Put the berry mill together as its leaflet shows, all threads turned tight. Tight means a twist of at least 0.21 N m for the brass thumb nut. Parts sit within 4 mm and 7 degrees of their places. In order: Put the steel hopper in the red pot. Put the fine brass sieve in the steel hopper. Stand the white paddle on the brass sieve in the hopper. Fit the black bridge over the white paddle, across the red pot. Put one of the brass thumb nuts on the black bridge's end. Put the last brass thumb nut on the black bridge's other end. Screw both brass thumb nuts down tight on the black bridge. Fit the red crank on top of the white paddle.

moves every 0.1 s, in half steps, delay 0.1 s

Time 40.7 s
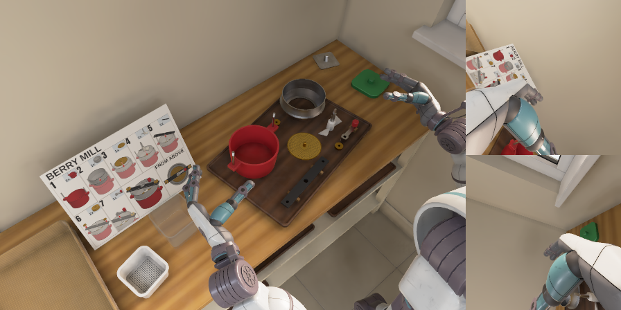C554 R615707469407482532528524593119t521486652i530630654m506630655e721779359 L487695377537492593592488462119t521513652i530370654m506370654e569770272

hold
B500501500
B498504500
B496509500
B495513500
B493517500
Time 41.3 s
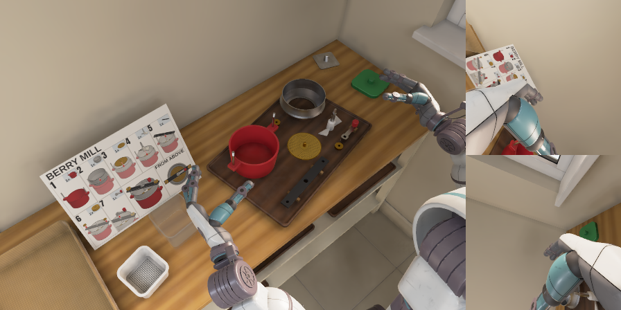C554 R613707468407482532528524593119t521486652i530630654m506630655e719779357 L485694375537492593592488463119t521513652i530370654m506370654e566770269

B491521500
B490524500
B489527500
B488530499
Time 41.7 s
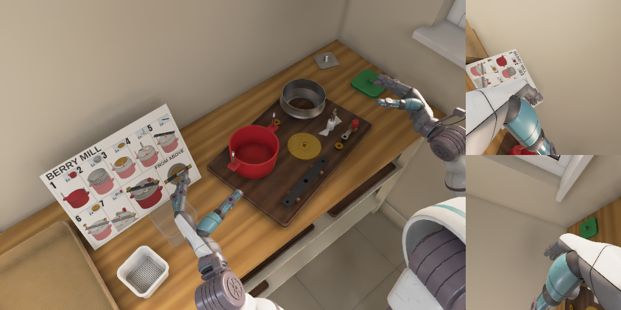C554 R605707461407482532528524593119t521486652i530630654m506630655e711779350 L477695368537492593592488463119t521513652i530370654m506370654e558770262

B487533499
B486535500
B485537500
B485538500
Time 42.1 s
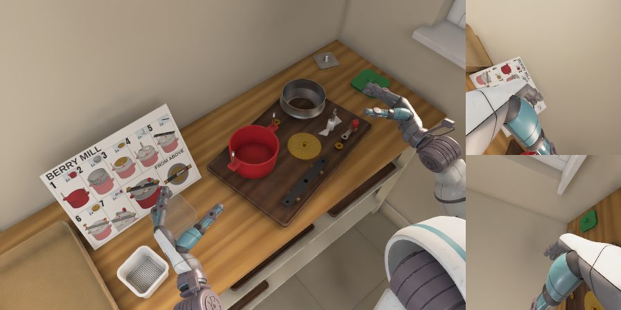C554 R594707450407482532528524593119t521486652i530630654m506630655e698779339 L465695358537492593592488462119t521513652i530370654m506370654e546770252

B484538500
B484538500
B485537499
B485537499
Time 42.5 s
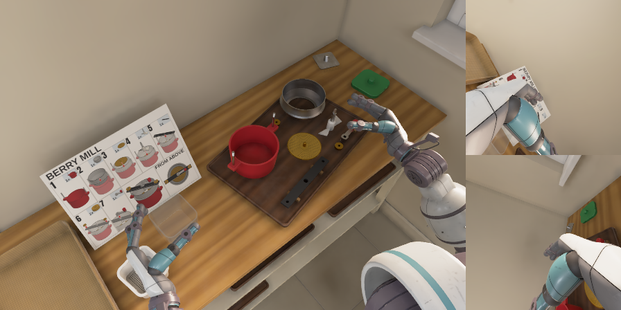C554 R580707438407482532528524593119t521486652i530630654m506630655e685779327 L452695346537492593592488462119t521513652i530370654m506370654e532770240

B486536500
B486534500
B487531500
B488528500
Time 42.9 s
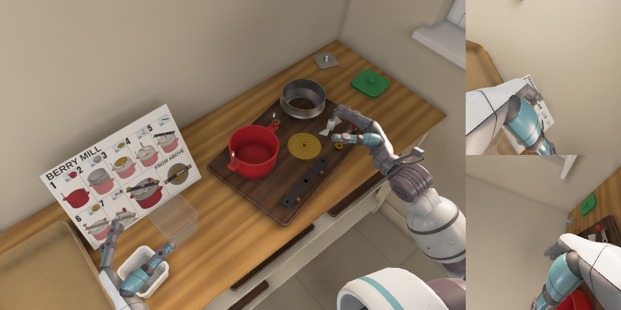C554 R568707428407482533528524593119t521486652i530630654m506630655e673779317 L439695336537492593592488462119t521513652i530370654m506370654e520770229

B490526500
B491523499
B492519499
B494514500
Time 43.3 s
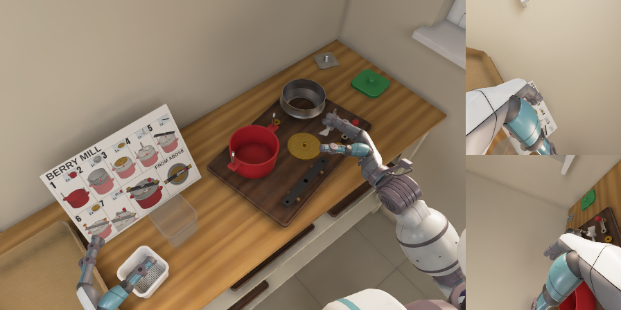C554 R559707420407482533528524593119t521486652i530630654m506630655e665779309 L430695328537492592592488462119t521513652i530370654m506370654e512770222

B496510500
B498506500
hold
hold
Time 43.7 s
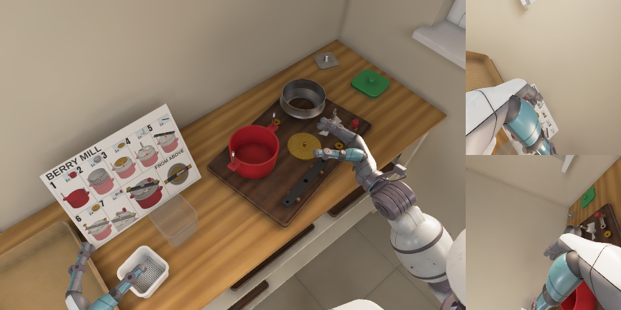C554 R556707417407482533528524593119t521486652i530630654m506630655e662780307 L427695325537492592592488462119t521513652i530370654m506370654e509770220

hold
hold
hold
hold
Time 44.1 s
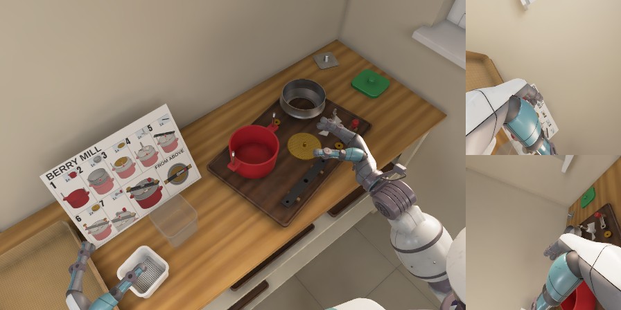C554 R556707418407482533528524593119t521486652i530630654m506630655e662779308 L428695326537492592592488462119t521513652i530370654m506370654e509770220

hold
hold
E497499
E479494
E451487
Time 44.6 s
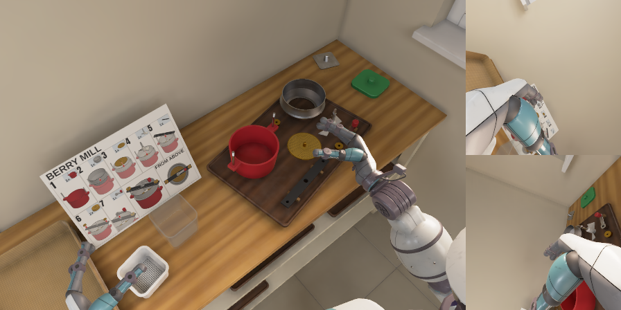C554 R556707418407482533528524593119t521486652i530630654m506630655e662779307 L427695326537492592592488462119t521513652i530370654m506370654e509770220

E428481
E423480
E441485
hold
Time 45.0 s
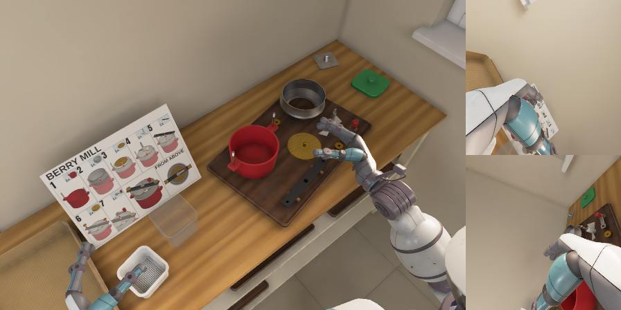C554 R556707418407482533528524593119t521486652i530630654m506630655e662779307 L427695326537492592592488462119t521513652i530370654m506370654e509770220

hold
hold
hold
hold
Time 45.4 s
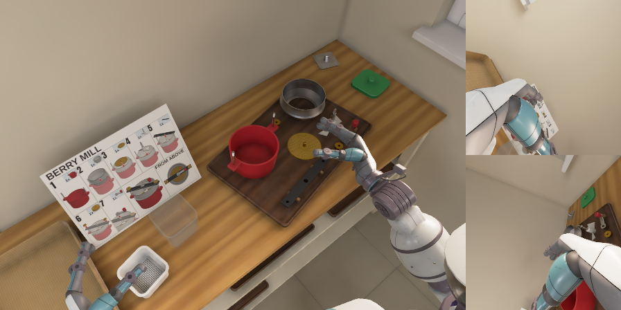C554 R556707418407482533528524593119t521486652i530630654m506630655e662779307 L427695326537492592592488462119t521513652i530370654m506370654e509770220

hold
R502504513502498492500t500501500i500499500m500499500
R506510527506496483500t500504501i500496501m500496500
R509516538509496473500t500507501i500493501m500493500
R510520547510496468500t500509501i500491501m500490500
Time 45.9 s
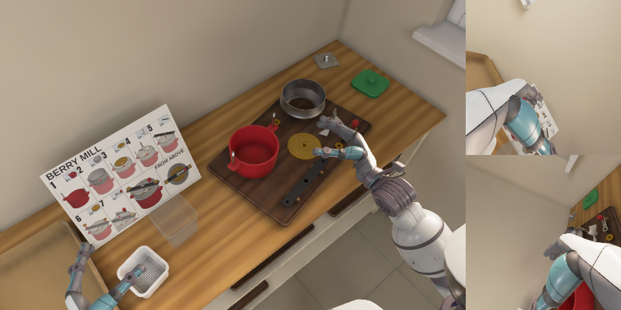C554 R557709421405489531528518594118t521489653i530627654m506628654e670777317 L427695325537492592592488462119t521513652i530370654m506370654e509770220

R511520552513494466500t500510500i500490500m500489500e576454592
R511520552514494464500t500510500i500490500m500489500e578448592
R509520549512494464500t500511500i500490500m500489500
R509520551512494464500t500511500i500490500m500489500
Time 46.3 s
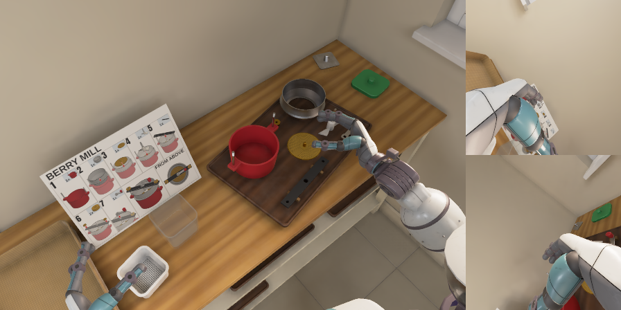C554 R559714432404511527527502596092t522502653i530613655m506614654e685766336 L427695326537492592592488462119t521513652i530370654m506370654e509770220

R509520551512494464500t500511500i500490500m500489500
R507520549511494466500t500511500i500490500m500489500
R507520549511494466500t500511500i500489500m500489500e542436572
R507520551512494464500t500510500i500489500m500489500e538434571
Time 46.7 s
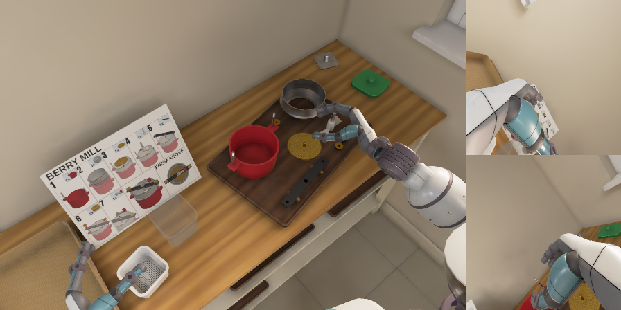C554 R560720443409533525522487597065t522515653i530600655m506600655e694754351 L427695326537492592592488462119t521513652i530370654m506370654e509770220

R507518551512492464500t500509500i500489500m500490500
R507520551512492464500t500509500i500489500m500490500
R507520549514494464500t500509500i500494500m500489500
R506520548513494466500t500510500i500494500m500495500
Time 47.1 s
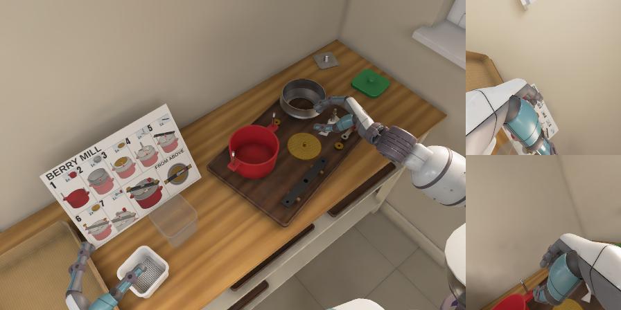C554 R562725454420554525511473596039t521527653i530586655m506587655e699742364 L427695326537492592592488462119t521513652i530370654m506370654e509770220

R506520548511494466500t500503500i500495500m500496500
R505520550512494464500t500503500
R505520550514494464500t500501499i500497499
R506520548513494466500t500507498i500495498m500497499e492458544
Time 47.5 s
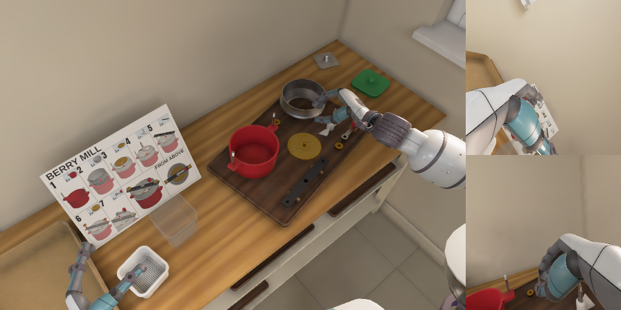C554 R564730465435571527499463593028t522533653i530581655m506581655e698733374 L427695326537492592592488462119t521513652i530370654m506370654e509770220

R504522547511494466500t500502500i500501500m500499500
R504522547512494464500t500502500i500499500m500499500
R504522547514494464500t500505499i500497499m500498499
R504520547513494466500t500499500i500501500m500501500
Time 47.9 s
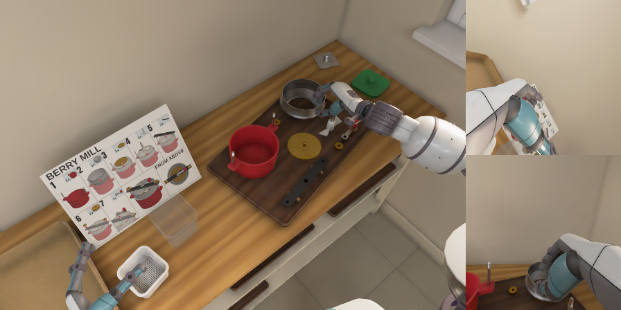C554 R565736475455583532484457589022t522537653i530579654m506580654e695725382 L427695326537492592592488462119t521513652i530370654m506370654e509770220

R504522547511494466500
R502522547511494466500t500496501
R502522539511496472500t500498501
R503522530509496478500e484486518
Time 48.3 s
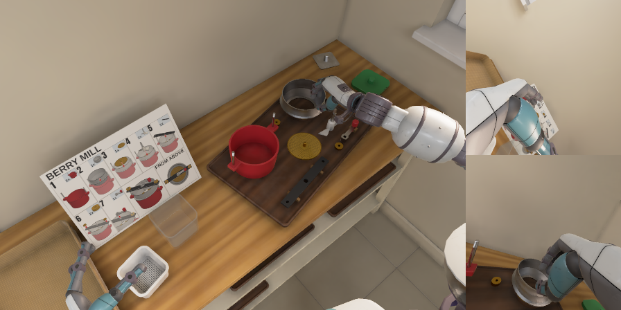C554 R567741486475589538469455584024t521536653i530580654m506580654e690721389 L427695326537492592592488462119t521513652i530370654m506370654e509770220

R501524517504498487500e491492510
R500522506
R500522500
R500516500
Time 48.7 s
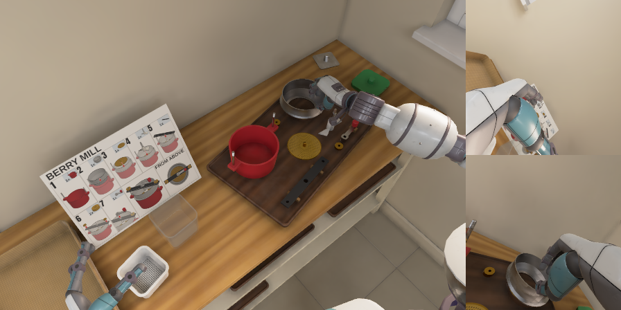C554 R567746489482590540464456582025t521535653i530580654m506581654e688721389 L427695326537492592592488462119t521513652i530370654m506370654e509770220

R500506500
hold
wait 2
R500500500501500498500
hold
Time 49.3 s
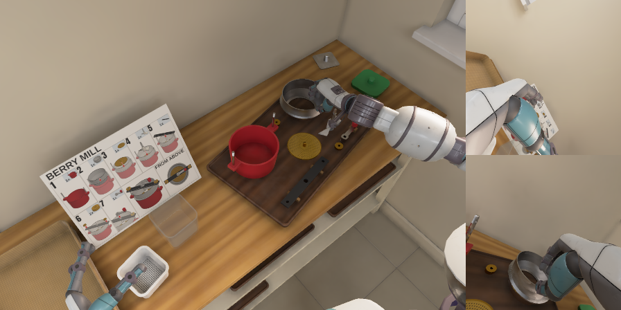C554 R567748489482590541464455582025t521535653i530580654m506581654e688721389 L427695326537492592592488462119t521513652i530370654m506370654e509770220

R500500500
hold
hold
R498518499
R495536496502498501500
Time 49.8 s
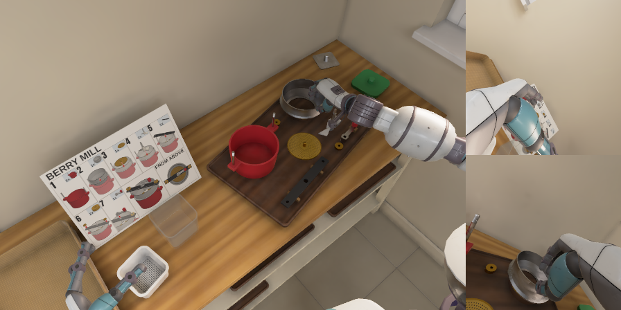C554 R567749489482590541464455582025t521535653i530580654m506581654e688722389 L427695326537492592592488462119t521513652i530370654m506370654e509770220

R495544496
R496538499
R498530499
R499524497
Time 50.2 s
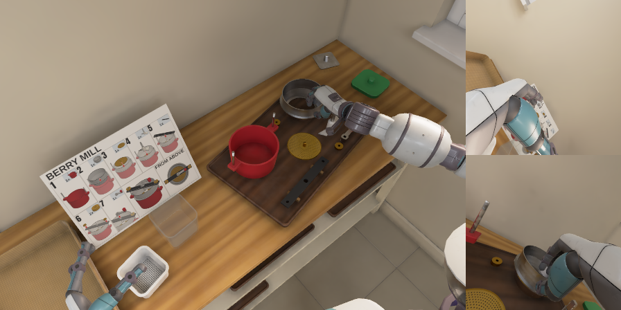C554 R566756489482589541463455581025t521535653i530580654m506581654e687725387 L427695326537492592592488462119t521513652i530370654m506370654e509770220

R500514500
R500510500e500498500
hold
R502502501
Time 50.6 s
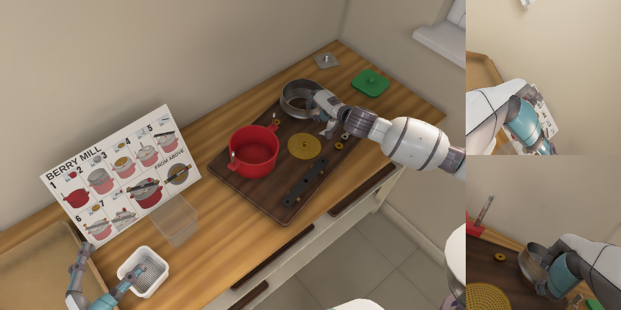C554 R566760489482589541463455581025t521535653i530580654m506581654e686727386 L427695326537492592592488462119t521513652i530370654m506370654e509770220

hold
R500500500
Rt500502500m500499500
Rt500505500i500496500m500495500
R500500500500502500500t500505500
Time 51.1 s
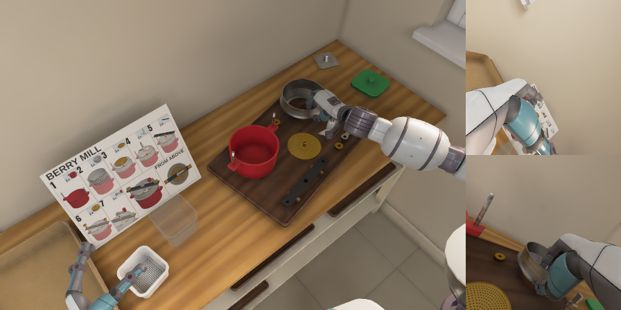C554 R567760489482589541463455581024t521536653i530580654m506580654e686727386 L427695326537492592592488462119t521513652i530370654m506370654e509770220

Rt500505500i500496500m500495500
Rt500504500i500496500m500495500
Rt500504500i500496500m500495500
Rt500504500i500496500m500495500
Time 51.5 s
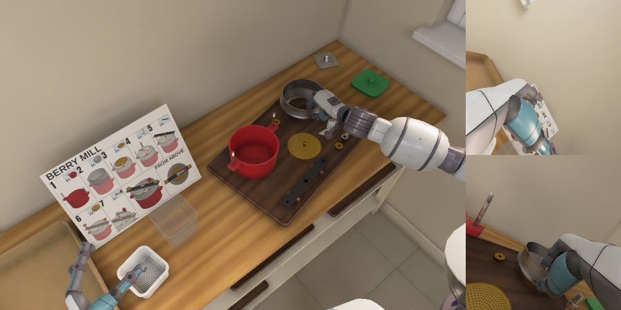C554 R567760489482589542464455582010t522543653i530574654m506572654e686727386 L427695326537492592592488462119t521513652i530370654m506370654e509770220

Rt500505500i500496500m500495500
Rt500505500i500496500m500499500
Rt500505500i500495500m500501500
Rt500500499i500495500
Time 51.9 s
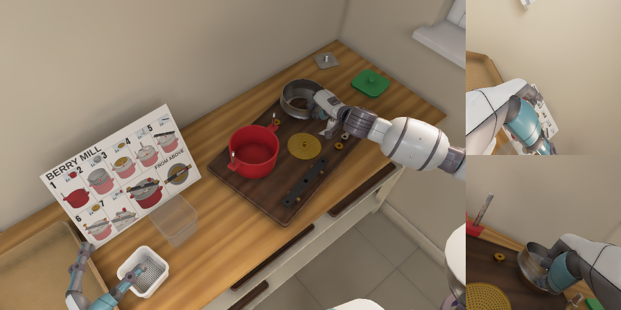C554 R567760489482589542464455582003t522547654i530570655m506571655e686727386 L427695326537492592592488462119t521513652i530370654m506370654e509770220

Rt500505498i500497499m500496499
Rt501516494i500491495m500493497
Rt503526490i499485493m500490496
R500494500t503528489i499484493m501491496
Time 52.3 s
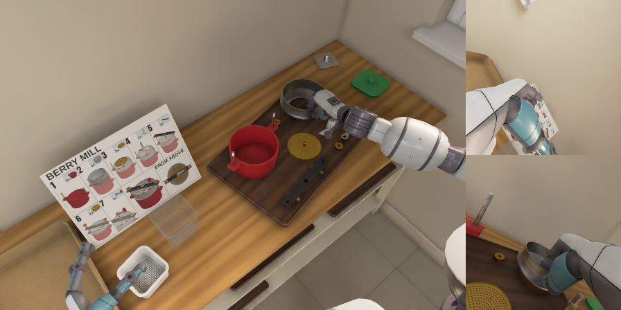C554 R567760489482589541464455582000t522549653i530568654m505569654e686727386 L427695326537492592592488462119t521513652i530370654m506370654e509770220

R499472502t503526489
R500446500m501490495
R496420494i500483493
R490406486e505464523
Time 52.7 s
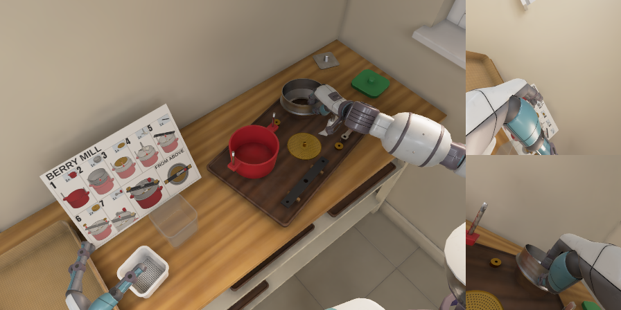C554 R567753489482589541464455582000t521550652i529569654m506570655e687725387 L427695326537492592592488462119t521513652i530370654m506370654e509770220

R479400474e498464525
R470406461e491472522
R465406457e483476522
R463408457e478478522
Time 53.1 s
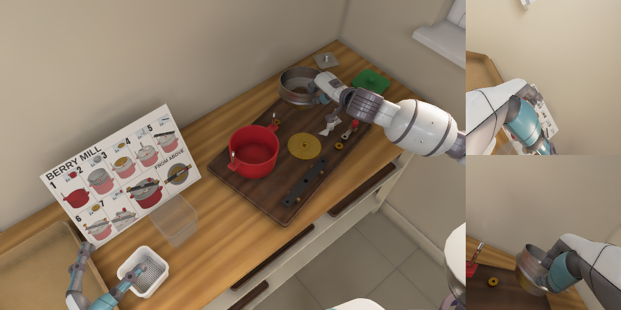C554 R562732482482589541464455582000t521550652i529569654m506570655e686718392 L427695326537492592592488462119t521513652i530370654m506370654e509770220

R460412454e474478523
R456420448e467480523
R450434440e459488523
R441452429e452500520
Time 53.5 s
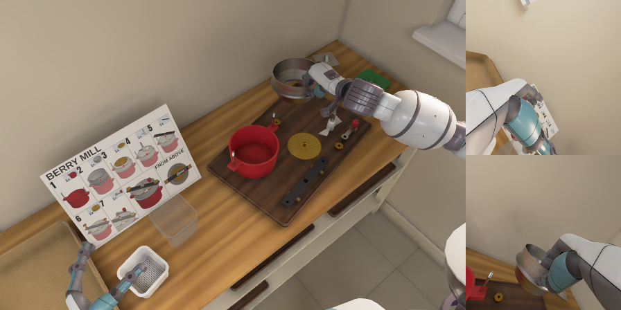C554 R551712470482589541464455582000t521550652i529569654m506570655e678712398 L427695326537492592592488462119t521513652i530370654m506370654e509770220

R437476421e445510514
R434488418e440514510
R432496417e436518509
R432500417e432518508
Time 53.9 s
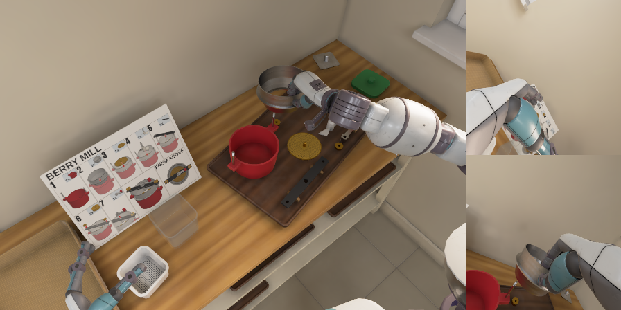C554 R537710452482589541464455582000t521550652i529569654m506570655e665715401 L427695326537492592592488462119t521513652i530370654m506370654e509770220

R433498420e429516506
R434498418e425516503
R435514420e430522496
R442530427e438526491
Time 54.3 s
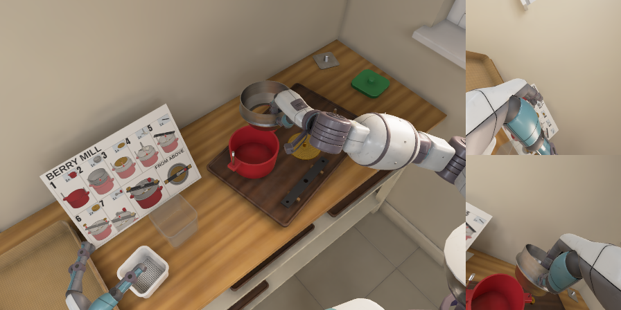C554 R523711435482589541464455582000t521550652i529569654m506570655e649719402 L427695326537492592592488462119t521513652i530370654m506370654e509770220

R460558449t503524490m500489494e466536483
R478582472e495544475
R493582489e512540475
R501566496e517530480
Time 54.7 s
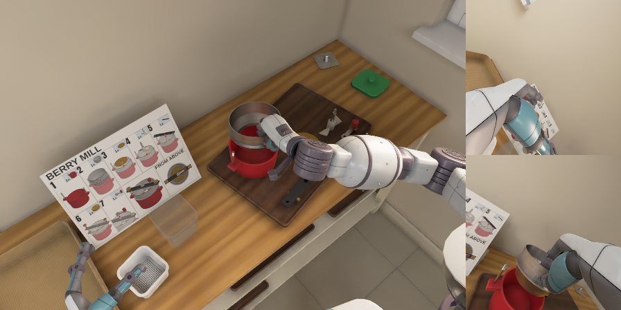C554 R517726428482589541464455582000t521550652i529569654m505570655e645727397 L427695326537492592592488462119t521513652i530370654m506370654e509770220

R503548499e515520486
R500530500e511514491
R498516499e506506494
R501514498
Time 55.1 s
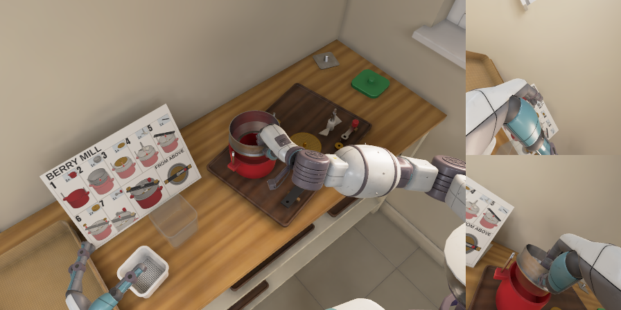C554 R517734428482590541464456582000t521550652i529569654m505570655e647731395 L427695326537492592592488462119t521513652i530370654m506370654e509770220

R503506499504500501500
hold
hold
hold
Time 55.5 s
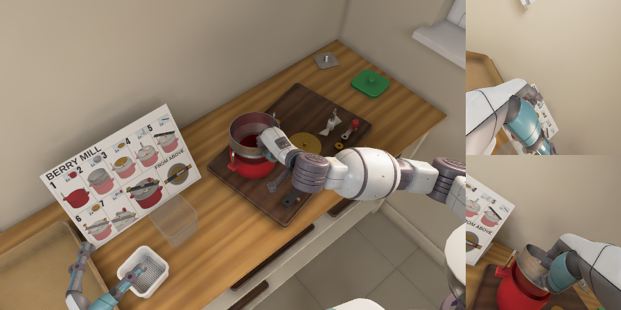C554 R517735428482589542464455582000t521550652i529569654m505570655e648731394 L427695326537492592592488462119t521513652i530370654m506370654e509770220

hold
hold
hold
R501512496513500506500
R500526494522500509500
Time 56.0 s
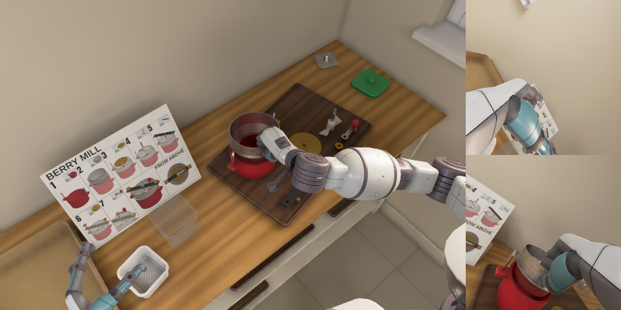C554 R517736428481588544465452580000t521550652i529569654m505570655e649732393 L427695326537492592592488462119t521513652i530370654m506370654e509770220

R501536492518500508500
R499530496511500504500e513514487
R501528498506500502500e509508492
R500522500
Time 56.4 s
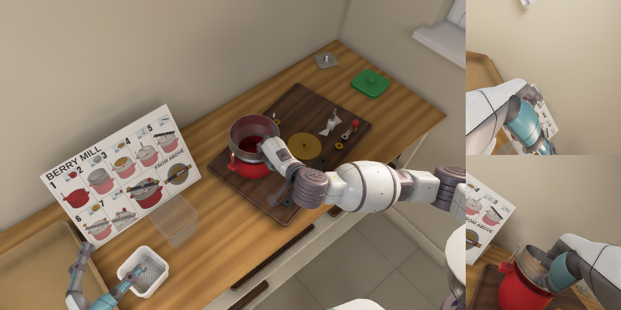C554 R517742427478583552466444576000t521550652i529569654m505569655e651736390 L427695326537492592592488462119t521513652i530370654m506370654e509770220

R502518501
R502512501
R501508498t502523491i500482492m502488494
R501506498
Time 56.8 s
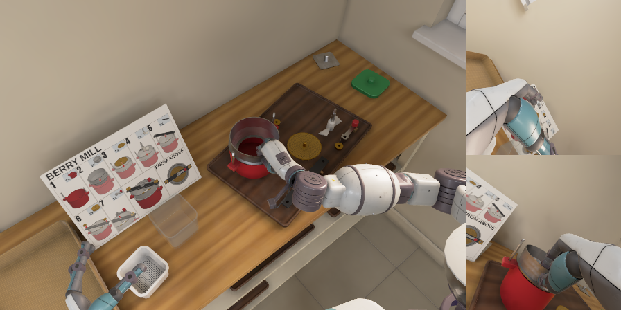C554 R517746427478583552467444576000t521550652i529569654m505569655e652738389 L427695326537492592592488462119t521513652i530370654m506370654e509770220

hold
hold
R500502500500500500500t501512496i501491497m500494497
R499500502t501500500i500499500m499500500
Rt500499500i500501500
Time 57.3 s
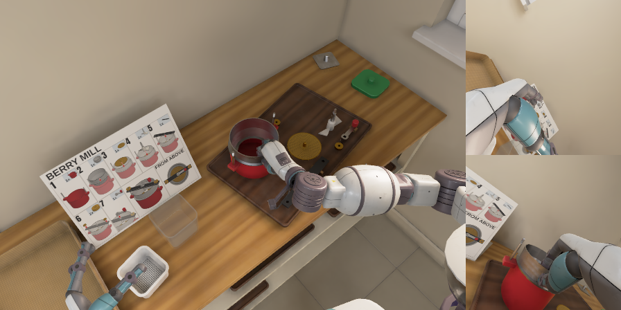C554 R517746427478583551467444576000t521550653i529569654m507570655e652738389 L427695326537492592592488462119t521513652i530370654m506370654e509770220

R500498500m500501500
R500498500t500500499i500500499
R500494500t500499500i500501500m501501500
R499476502t500495500i499505500m500505499
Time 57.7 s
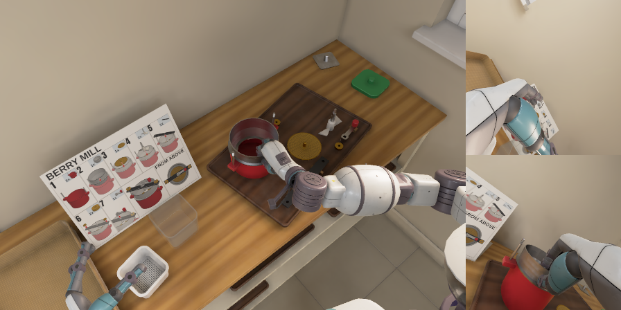C554 R517746427478583552467444576005t521547653i529571654m506572655e652738389 L427695326537492592592488462119t521513652i530370654m506370654e509770220

R503456505t500490500i500510500m500508499e497480516
R510456520t500485500i501511500m500510500e508472521
R519466540t500485500i501511500m500510500
R521482545t500491500i501506500
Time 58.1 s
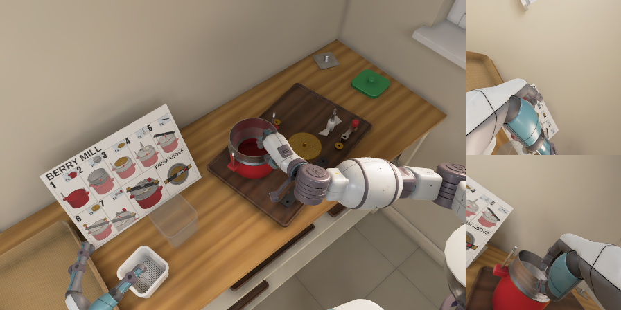C554 R519738431478583552467444576032t521531653i529583654m506582655e653733392 L427695325537492592592488462119t521513652i530370654m506370654e509770220

R519492540t500496500
R511500525
Rt501504500
R499502504t501507499
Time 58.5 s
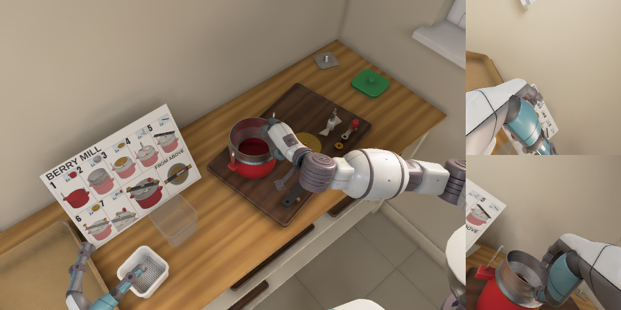C554 R522737436478583551466444576043t521523653i530586654m506586654e656731393 L428695325537492592592488462119t521513652i530370654m506370654e509770220

Rt501509499
Rt500508500
Rt501505500i500503501m500499499
Rt501494502i498514503m500488493
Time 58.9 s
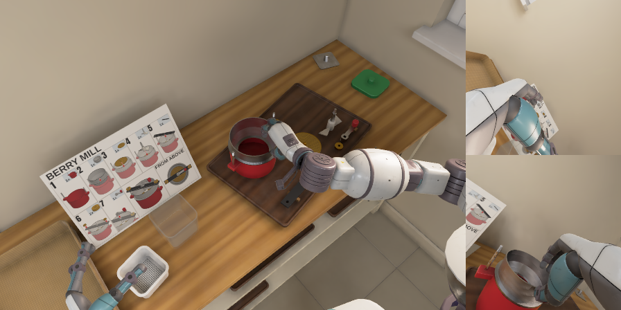C554 R522737436478583552466444576042t520524654i530587655m506585654e657731393 L428695325537492592592488462119t521513652i530370654m506370654e509770220

Rt501481502i495529502m501471470
Rt502473500i493532499m502472453
Rt501472497i494528495m502485457
Rt501479496m501496473
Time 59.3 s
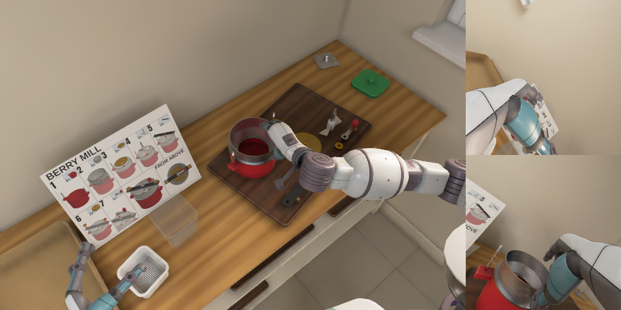C554 R522737437478583552467444576065t521502655i524619656m508555614e657731393 L427695326537492592592488462119t521513652i530370654m506370654e509770220

Rm500498488
Rt500495499m500499493
Rm500501495
Rt500506502i500495502m500501497
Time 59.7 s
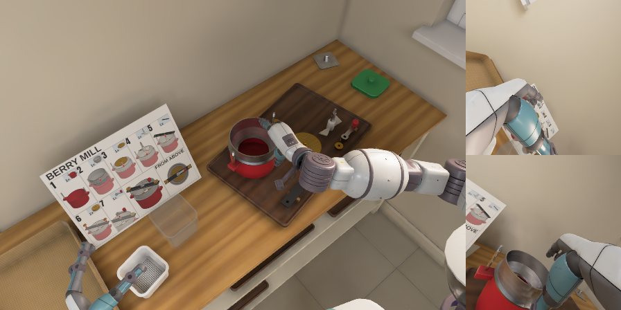C554 R522737437478583552467444576086t521486652i522629652m508554594e657732393 L427695326537492592592488462119t521513652i530370654m506370654e509770220

R500480500t500510501i500489502
R500454500t500511501i500486502e495478515
R510440509497494495500t500510500i500487500e509460526
R523444520495484488500t500509500i500490500e533446529
